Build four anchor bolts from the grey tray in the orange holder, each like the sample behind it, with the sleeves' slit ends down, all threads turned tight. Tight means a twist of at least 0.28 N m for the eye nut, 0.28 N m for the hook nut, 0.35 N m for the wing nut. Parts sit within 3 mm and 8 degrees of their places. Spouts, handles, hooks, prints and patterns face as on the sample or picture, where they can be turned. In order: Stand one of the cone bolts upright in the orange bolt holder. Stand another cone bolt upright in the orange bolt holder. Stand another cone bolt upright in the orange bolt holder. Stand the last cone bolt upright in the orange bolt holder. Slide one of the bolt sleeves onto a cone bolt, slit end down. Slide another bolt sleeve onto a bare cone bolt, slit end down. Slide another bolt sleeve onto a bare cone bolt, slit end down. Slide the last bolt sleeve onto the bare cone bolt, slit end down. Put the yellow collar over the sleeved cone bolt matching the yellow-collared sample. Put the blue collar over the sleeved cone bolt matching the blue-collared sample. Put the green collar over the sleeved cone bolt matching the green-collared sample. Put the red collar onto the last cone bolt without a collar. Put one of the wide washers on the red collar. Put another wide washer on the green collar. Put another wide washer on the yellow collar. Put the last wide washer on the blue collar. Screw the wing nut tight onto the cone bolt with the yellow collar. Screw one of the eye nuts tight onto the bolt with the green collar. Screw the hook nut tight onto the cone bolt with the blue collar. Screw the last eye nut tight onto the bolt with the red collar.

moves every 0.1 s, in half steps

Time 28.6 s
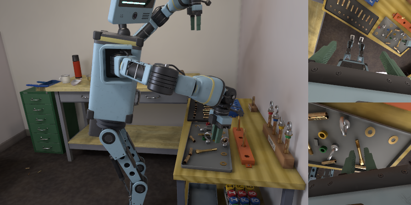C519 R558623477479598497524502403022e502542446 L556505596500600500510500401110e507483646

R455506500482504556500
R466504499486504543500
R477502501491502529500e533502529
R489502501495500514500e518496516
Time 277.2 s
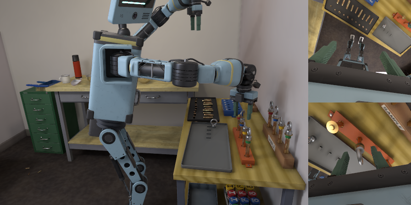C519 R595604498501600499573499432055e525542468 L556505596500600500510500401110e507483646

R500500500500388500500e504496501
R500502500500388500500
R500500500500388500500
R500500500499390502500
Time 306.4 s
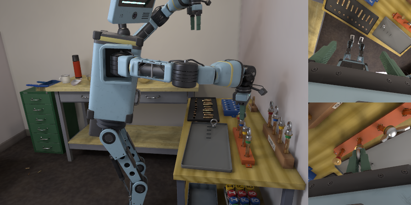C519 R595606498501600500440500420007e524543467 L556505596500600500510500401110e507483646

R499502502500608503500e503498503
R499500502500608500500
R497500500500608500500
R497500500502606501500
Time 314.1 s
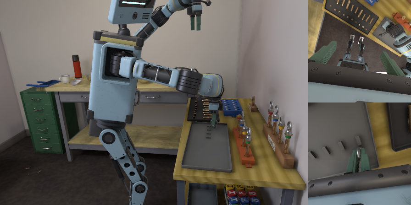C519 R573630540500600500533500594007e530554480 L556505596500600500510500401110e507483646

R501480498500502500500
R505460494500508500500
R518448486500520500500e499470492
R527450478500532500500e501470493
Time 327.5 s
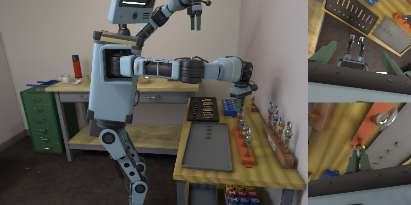C519 R600605518500600499412500452007e533543481 L556505596500600500510500401110e507483646

R499500502500612500500e500498500
R499500502500614500500
R499500502500612500500
R500500500503606500500
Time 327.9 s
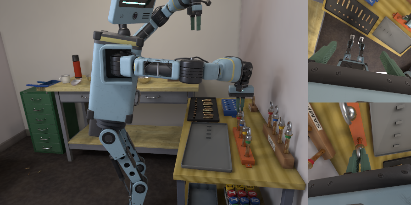C519 R600605518500600499405501532007e533543481 L556505596500600500510500401110e507483646

R500500500503592500500e498498499
R500500500500568500500
R500500503500538500500
hold
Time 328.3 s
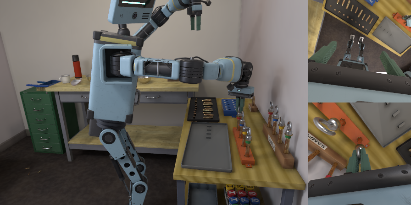C519 R600605518500600499427501568007e533543482 L556505596500600500510500401110e507483646

hold
hold
R500500500501500498540
R500500500501500498540
R500500500500500500540
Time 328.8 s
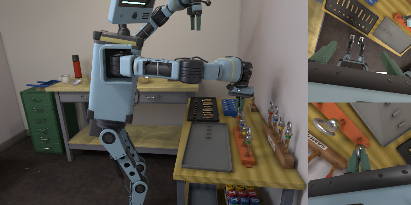C519 R600605518501600499427501568007e532543481 L556505596500600500510500401110e507483646

R502500501500500500540
R502500501500500500540
R500500500500500500540
R498500499500500500529
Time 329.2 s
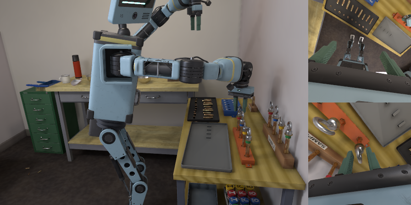C519 R600605519500600499427501568039e533543482 L556505596500600500510500401110e507483646

hold
hold
hold
R500500500502486501500
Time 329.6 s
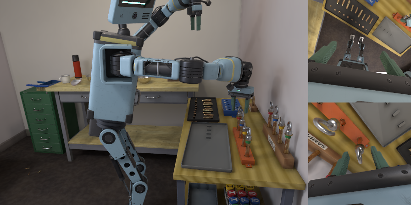C519 R600605518500600499426501567054e533543481 L556505596500600500510500401110e507483646

R500500500502462501500
R500500500500434500500
R502500501500410500500e500496500
R500500500500394500500
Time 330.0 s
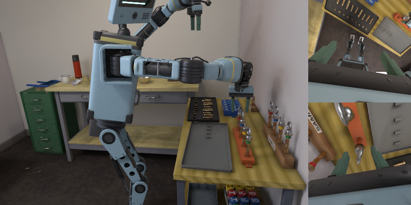C519 R600605519500600500402500520054e533543481 L556505596500600500510500401110e507483646

R500500500500390500500
R501500498500388500500
R500500500500388500500e500496500
R500500500500388500500
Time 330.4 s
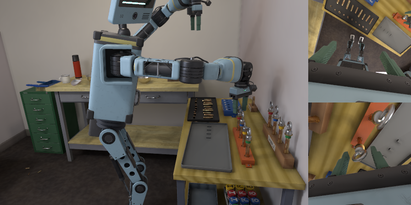C519 R600605518500600499419500441054e533543481 L556505596500600500510500401110e507483646

R500500500500390500500
R500502500500388500500e500498500
R500500500500388500500
R500498500500388500500
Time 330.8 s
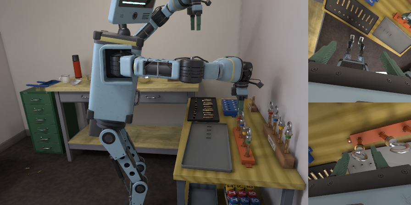C519 R600605518501600500488500401054e533542481 L556505596500600500510500401110e507483646

R500500500500388500500
R500500500500388500500e502496501
R500500500500390500500
R500500500500390500500
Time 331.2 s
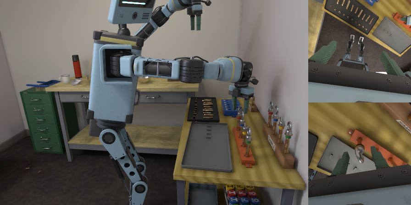C519 R600605519501600500565500424054e533542481 L556505596500600500510500401110e507483646

R500502500500388500500
R500500500500388500500e502496501
R500500500500388500500
R500498500498388499500
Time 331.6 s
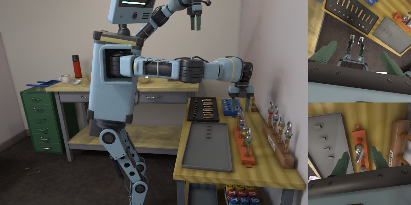C519 R600605518500600500600500496054e533542481 L556505596500600500510500401110e507483646

R500500500500390500500
R500500500500390500500e502496501
R500502500500390500500
R500500500498388499500
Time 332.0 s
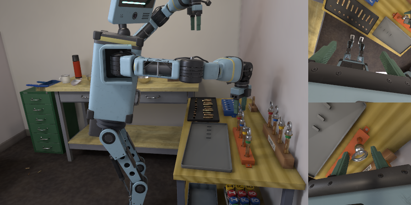C519 R600605518500600500571500570054e533542481 L556505596500600500510500401110e507483646

R500500500500388500500e500498500
R500500500500388500500
R500500500500388500500
R500500500500400500500
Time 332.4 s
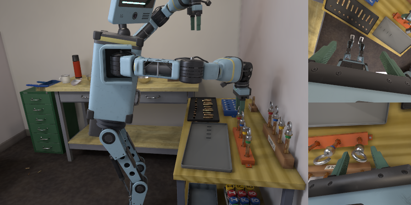C519 R600605519500600500497500600054e533543481 L556505596500600500510500401110e507483646

R500500500500420500500e500494500
R500500500500448500500
R500498500500476500500
hold
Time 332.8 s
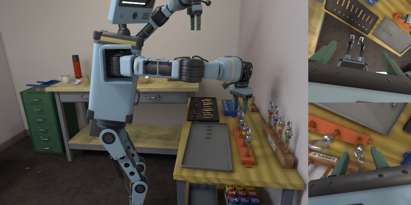C519 R600605519500600500465501594054e533542481 L556505596500600500510500401110e507483646

hold
R500500500500500500460
R500500500500500500460
R500500500500500500460
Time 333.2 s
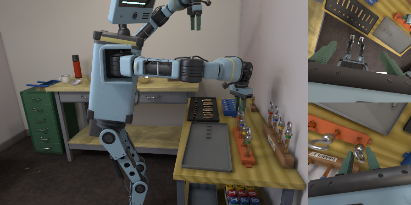C519 R600605519500600500465501594024e533542481 L556505596500600500510500401110e507483646

R500500500500502500468
hold
R500502500500500500500
R500502500500504500500
